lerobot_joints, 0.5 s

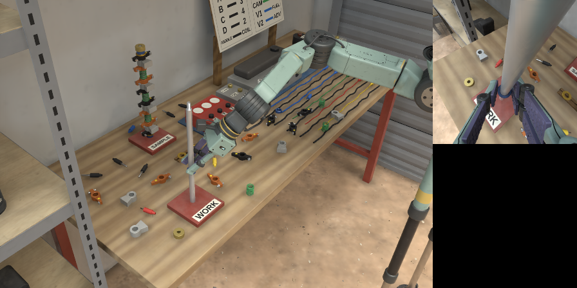R joints -22 100 -95 88 -117 64 58, 544 648 877, 37 53 -76, 86 -50 7, 24. Torso joints 613. Base. Camera -232 1190 1674, 62 -50 -61, -63 -78 0
{"j1.pos": -22.3, "j2.pos": 99.5, "j3.pos": -94.9, "j4.pos": 88.4, "j5.pos": -116.5, "j6.pos": 64.4, "j7.pos": 58.5, "grip.pos": 20, "t1.pos": 612.8, "forward.pos": 0.0, "left.pos": 0.0, "turn_left.pos": 0.0}

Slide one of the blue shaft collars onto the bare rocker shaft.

{"j1.pos": -23.3, "j2.pos": 90.9, "j3.pos": -101.8, "j4.pos": 87.4, "j5.pos": -126.9, "j6.pos": 59.1, "j7.pos": 63.7, "grip.pos": 17, "t1.pos": 612.9, "forward.pos": 0.0, "left.pos": 0.0, "turn_left.pos": 0.0}
